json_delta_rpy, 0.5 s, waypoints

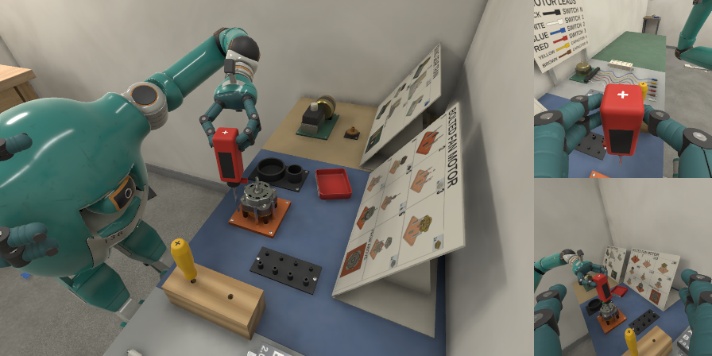R 385 -196 1212, 53 84 -9, 83 -53 -16, 126, tips 0 -75 146, 12 74 147, -12 74 147. L 431 97 1089, 24 -89 -38, -97 -26 -1, 35, tips 0 26 145, 12 -27 146, -12 -27 146. Base. Camera 697 -286 1387, -33 68 -66, 92 39 -6

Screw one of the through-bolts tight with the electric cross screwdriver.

{"right": {"position": {"x": -0.2, "y": -0.1, "z": -0.1}}, "left": {"position": {"x": -19.5, "y": 50.6, "z": 2.6}, "rotation": {"roll": -0.4, "pitch": -0.4, "yaw": -21.3}, "grip": 0.16, "thumb": {"thumb_x": 0.0, "thumb_y": -31.0, "thumb_z": -13.0}, "index": {"index_x": 0.0, "index_y": 27.0, "index_z": -10.0}, "middle": {"middle_x": 0.0, "middle_y": 27.1, "middle_z": -10.0}}, "base": {"forward": -0.1, "left": -0.1, "turn_left": 0.0}}
